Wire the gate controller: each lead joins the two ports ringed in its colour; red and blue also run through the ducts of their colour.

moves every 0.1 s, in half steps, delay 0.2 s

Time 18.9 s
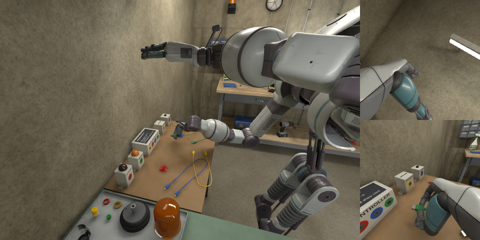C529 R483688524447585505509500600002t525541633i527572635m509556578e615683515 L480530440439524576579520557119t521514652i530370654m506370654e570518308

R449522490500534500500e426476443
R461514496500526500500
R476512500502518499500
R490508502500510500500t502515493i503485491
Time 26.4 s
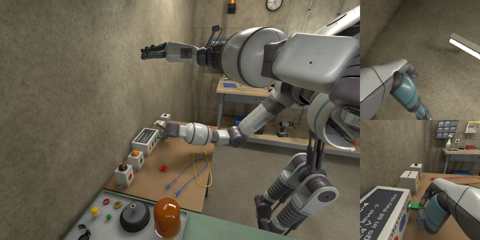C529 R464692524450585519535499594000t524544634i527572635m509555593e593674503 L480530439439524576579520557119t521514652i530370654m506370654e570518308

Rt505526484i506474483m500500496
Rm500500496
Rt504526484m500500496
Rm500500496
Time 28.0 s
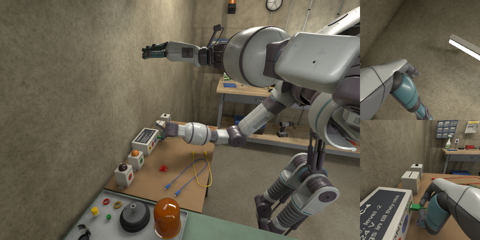C529 R462691524450585520535499594000t521544634i527572637m509555579e590673502 L481529439439524576579521557119t521514652i530370654m506370654e570518307

hold
hold
hold
hold
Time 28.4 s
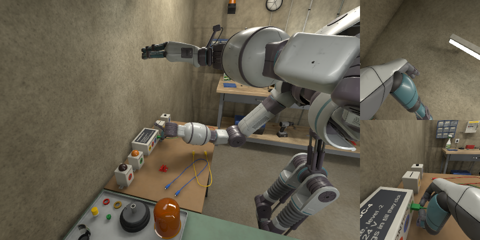C529 R461691524450585519535499594000t520544633i527572637m509555579e590672502 L481530439439524576579520557119t521514652i530370654m506370654e570518308

hold
hold
hold
hold
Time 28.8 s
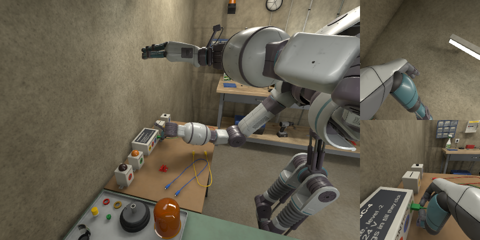C529 R461691524450584519535499594000t520544633i527572637m509555579e590672502 L481530439439524576579520557119t521514652i530370654m506370654e570518308

hold
hold
R495502502
R500502500t506520489i505479487
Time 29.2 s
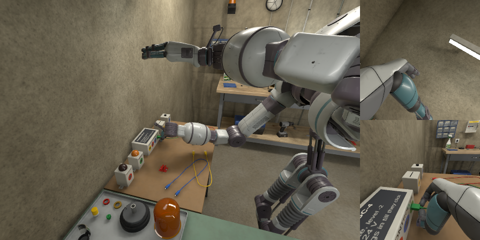C529 R461691524450584519535499594000t520544633i527572637m509555579e590672502 L481530439439524576579520557119t521514652i530370654m506370654e570518308

R502502499t502507496i502492496
Rt499500500i500501500
Rt499499500
Rt499499500
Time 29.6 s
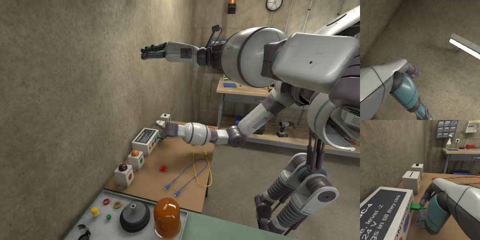C529 R462691524450584519535499594000t521544634i527572637m509555579e591673502 L480530439439524576579520557119t521514652i530370654m506370654e570518308

Rt500498500i500501500
Rt500496500i499503500
Rt501495500i499507499m500499504
Rt502497500m500500507
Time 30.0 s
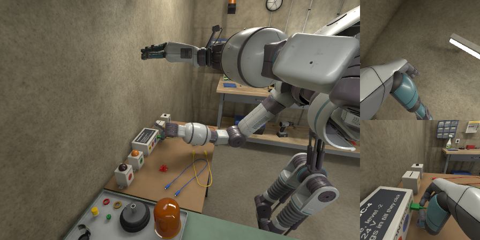C529 R462691524450585519535499594001t520543634i527573637m509555579e591673502 L480530439439524576579520557119t521514652i530370654m506370654e570518308

Rt503499500i500502499m500500507
R503496501m499500508
R508484499i500498500m499500506
R514470496t501498500i500500499m500500505
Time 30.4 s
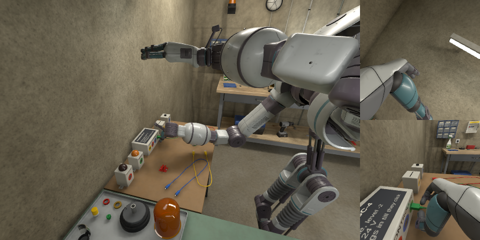C529 R462691524450585519535499594007t523539633i526579636m509555586e591673502 L480530439439524576579520557119t521514652i530370654m506370654e570518308

R523456492t501497500i500502500e509504511
R535450491
R547444488t500498500i500502500
R551440486
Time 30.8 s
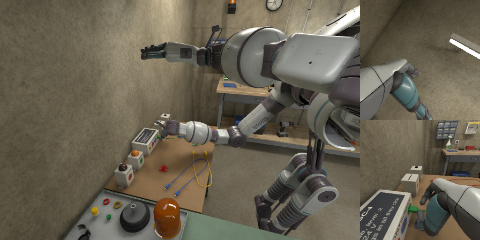C529 R465685523450585519535499594009t524537634i526579635m509555592e593674504 L480530439439524576580520557119t521514652i530370654m506370654e570518308

R543448487
R531464490
R516484497
R504494500
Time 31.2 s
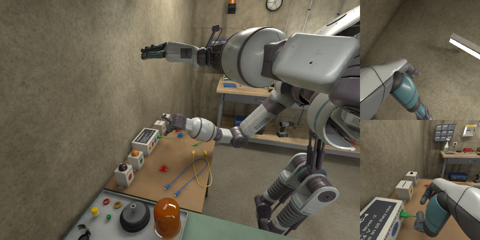C529 R475674521450584519534499594011t524536633i526581635m509555592e596676504 L480530439439524576580520557119t521514652i530370654m506370654e570518307

hold
hold
R504498500500494500500
R510500502500486500500e522508525
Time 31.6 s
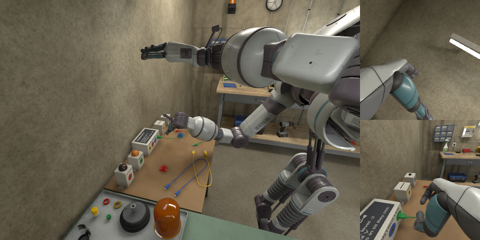C529 R476673520450585519535499594011t524536633i526581635m509555592e596676504 L480530439439524576579520557119t521514652i530370654m506370654e570518308

R526502510500476500500
R546504514500468500500
R572506518498464501500
R589506521498464501500e615530571
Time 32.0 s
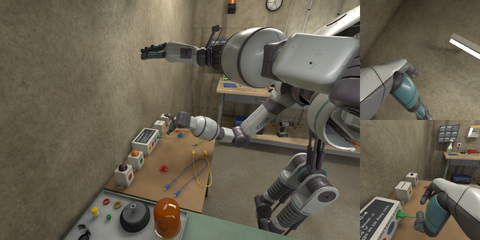C529 R479673521449585513523499597011t524536634i526581635m509555592e605679511 L480530439439524576580520557119t521514652i530370654m506370654e570518307

R601508525498466501500e627524577
R603512524498466501500e632516574
R605518523499468498500e637508570
R603520524499468498500e640496571
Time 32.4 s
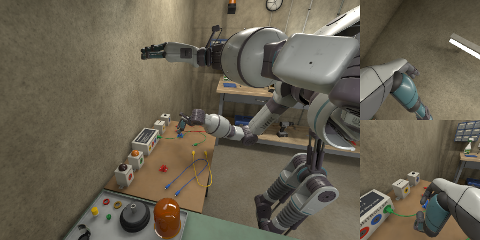C529 R498675525447585500499499600011t524536634i526581635m509555592e630685526 L480530439439524576580520557119t521514652i530370654m506370654e570518307

R602522522500468500500e644484571
R601528520498468501500e649474573
R596536518497466499500e649460573
R586542516499464498500e642446572
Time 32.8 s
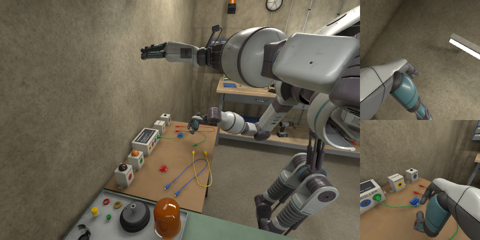C529 R519679529448585488476499597011t524536634i526581635m509555592e659682540 L480530439439524576580520557119t521514652i530370654m506370654e570518307

R564546511500464500500
R544550504497466499500
R522544501497474499500
R506530499498482501500
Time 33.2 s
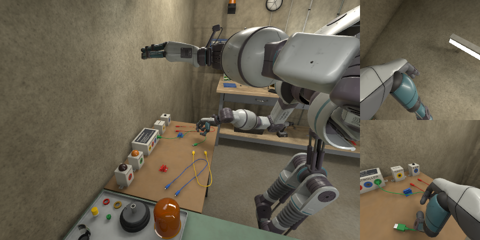C529 R535688531453585476453499588011t524536634i526581635m509555592e683671553 L480530439439524576580520557119t521514652i530370654m506370654e570518308

R498518501500490500500
R498508501
hold
hold
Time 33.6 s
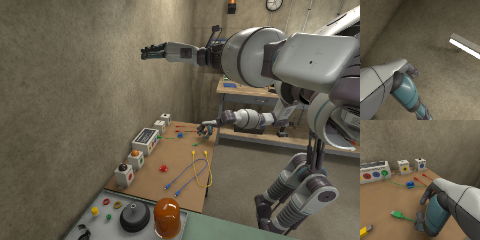C529 R537693530457585470443500582011t524536634i526581635m509555593e686668557 L480530439439524576579520557119t521514652i530370654m506370654e570518308

R492502486500504500500
R481506473500508500500
R471510460500512500500e462542454
R469512455500514500500
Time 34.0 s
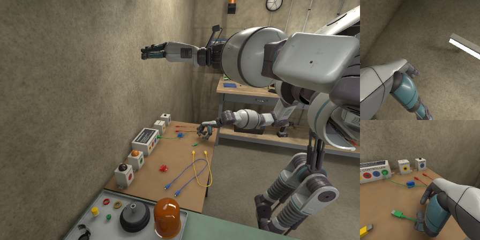C529 R534694527456585471446500584011t524536634i526581635m509555593e684671553 L480530440439524576579520557119t521514652i530370654m506370654e570518308

R467510451500514500500
R468512453500514500500
R475514463500512500500
R484518474500508500500
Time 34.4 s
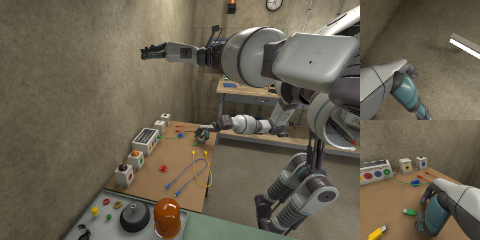C529 R528696519453585475453500588011t524536634i526581635m509555593e675680541 L480530439439524576579520557119t521514652i530370654m506370654e570518308

R492522488
R498522496e503502497
R501516502e503498503
Re503500503
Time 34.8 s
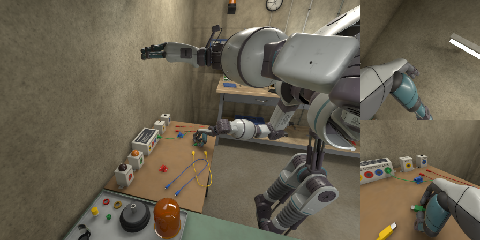C529 R526700515453585477456500590011t524536634i526581635m509555592e673683536 L480530439439524576579520557119t521514652i530370654m506370654e570518308

hold
hold
R497502499
R495502498t499502500i500498500
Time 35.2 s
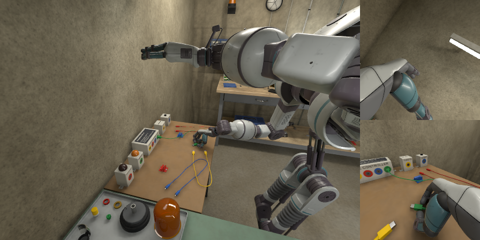C529 R526701516452585477456500590011t525536633i526581635m509555593e673683536 L480530439439524576579520557119t521514652i530370654m506370654e570518308

Rt499505500i500495500
Rt500505500
Ri501495500
Ri501495500
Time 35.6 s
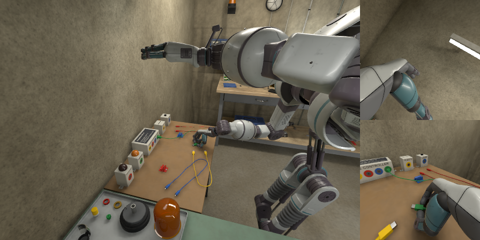C529 R526701515452585477456500590006t524540633i526577635m509555592e672683536 L480530439439524576579520557119t521514652i530370654m506370654e570518308

Ri501495500
Rt500500499i500497498
Rt500507496i501492495m500500497
Rt501514493i502487492m500499496
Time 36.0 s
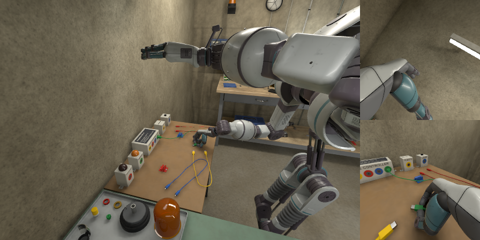C529 R526701515452585477456500590003t525540633i527573636m509555592e672683536 L480530439439524576579520557119t521514652i530370654m506370654e570518308

Rt501511495i502490494
Rt501508498i502492497m500500496
Rt500507498i501493497m500500496
R500498500m500500496
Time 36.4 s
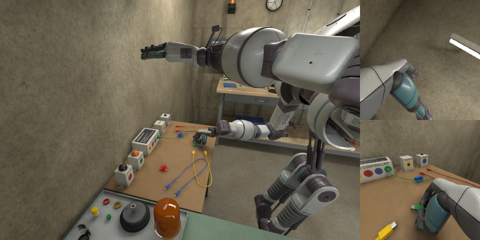C529 R526701515452585477456500590002t525541632i527573635m509554588e672683536 L480530439439524576579520557119t521514652i530370654m506370654e570518308

R499486498m500500496
R496470495500502500500
R486452484500510500500m500500496e462512480
R475442469500518500500e436522456
